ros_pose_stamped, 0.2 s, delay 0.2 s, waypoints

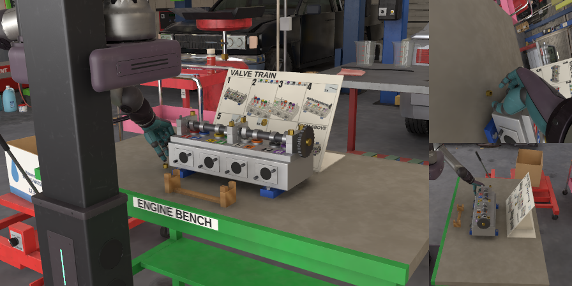R 389 201 42, 19 -34 -92, 86 50 0, 23, tips 15 20 124, 15 73 125, 7 44 74, -10 40 66, -21 39 60. Base. Camera -735 -826 499, 77 57 -27, 59 -81 -3
pose: {position: {x: 0.3889, y: 0.2010, z: 0.0420}, orientation: {x: 0.489, y: 0.849, z: -0.100, w: 0.172}}
gripper: {position: 0.0233}
thumb: {thumb_x: 0.0146, thumb_y: 0.0202, thumb_z: 0.1240}
index: {index_x: 0.0151, index_y: 0.0732, index_z: 0.1254}
middle: {middle_x: 0.0065, middle_y: 0.0437, middle_z: 0.0739}
ring: {ring_x: -0.0098, ring_y: 0.0403, ring_z: 0.0659}
little: {little_x: -0.0214, little_y: 0.0391, little_z: 0.0596}
base: {forward: 0.0000, left: 0.0000, turn_left: 0.000}

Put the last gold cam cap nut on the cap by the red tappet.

pose: {position: {x: 0.3893, y: 0.2019, z: 0.0401}, orientation: {x: 0.489, y: 0.849, z: -0.099, w: 0.172}}
gripper: {position: 0.0229}
thumb: {thumb_x: 0.0147, thumb_y: 0.0201, thumb_z: 0.1240}
index: {index_x: 0.0150, index_y: 0.0732, index_z: 0.1254}
middle: {middle_x: 0.0065, middle_y: 0.0432, middle_z: 0.0742}
ring: {ring_x: -0.0098, ring_y: 0.0411, ring_z: 0.0661}
little: {little_x: -0.0209, little_y: 0.0393, little_z: 0.0582}
base: {forward: 0.0001, left: -0.0002, turn_left: -0.001}
